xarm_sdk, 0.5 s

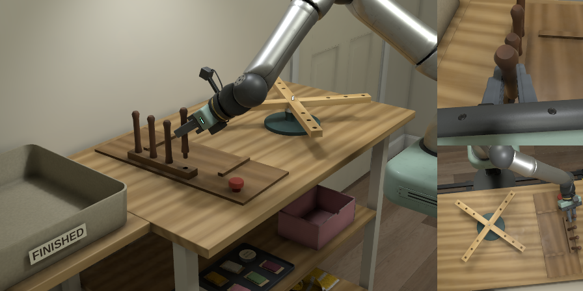R 544 453 127, 79 20 -58, 25 -97 0, 15. Base. Camera -408 1398 687, 60 -68 -41, -75 -66 -2
arm.set_servo_cartesian([544.1, 452.6, 127.3, 179.8, -54.6, 14.4])
arm.set_gripper_position(114)
base.move(0.0, 0.0, 0.0)

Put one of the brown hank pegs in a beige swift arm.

arm.set_servo_cartesian([585.8, 369.6, 191.9, 179.8, -54.6, 10.6])
arm.set_gripper_position(0)
base.move(0.0, -0.1, 0.0)
